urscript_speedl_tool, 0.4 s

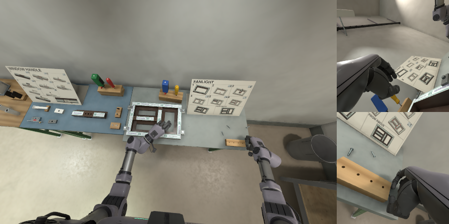R 575 932 111, 0 100 0, 21 0 98, 8, tips 15 30 108, 22 62 110, 5 43 74, -11 40 66, -27 37 59. L -4 790 219, 54 46 71, -52 84 -15, 18, tips 15 -31 124, 22 -64 125, 5 -64 125, -11 -40 66, -27 -37 60. Base. Camera 945, 0 93 36, 100 0 0

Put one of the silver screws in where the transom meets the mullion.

speedl(in_tool([0.036, -0.006, 0.007, 0.00, 0.00, 0.00]), a=5) # right
rq_move(236) # right
set_thumb([0.000, 0.000, 0.000]) # right
set_index([0.000, 0.000, 0.000]) # right
set_middle([0.000, 0.000, 0.000]) # right
set_ring([0.000, 0.000, 0.000]) # right
set_little([0.000, 0.000, 0.000]) # right
speedl(in_tool([0.000, 0.000, 0.000, 0.00, 0.00, 0.00]), a=5) # left
rq_move(207) # left
set_thumb([0.000, 0.000, 0.000]) # left
set_index([0.000, 0.000, 0.000]) # left
set_middle([0.000, 0.000, 0.000]) # left
set_ring([0.000, 0.000, 0.000]) # left
set_little([0.000, 0.000, 0.000]) # left
set_base([0.000, 0.000, 0.000])
